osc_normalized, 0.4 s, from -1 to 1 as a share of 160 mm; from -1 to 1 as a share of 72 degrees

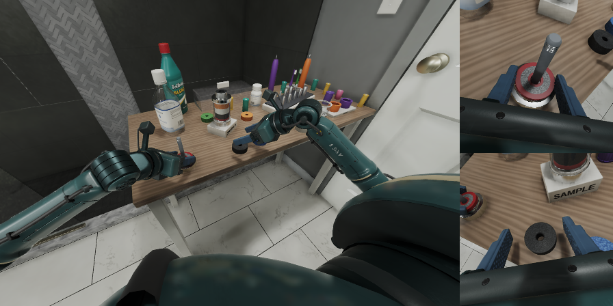R 487 -241 66, 63 49 -60, 60 -80 -1, 75. L 491 -30 38, 60 -57 -56, -69 -73 1, 55. Base. Head -23 42. Camera 106 -32 372, 69 -29 -67, -38 -92 0

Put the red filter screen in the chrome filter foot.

[0.015, 0.023, -0.170, 0.000, 0.000, 0.000, -0.36, -0.004, 0.002, 0.000, 0.001, 0.000, 0.002, -0.45, 0.000, 0.000, 0.000, 0.000, 0.000]
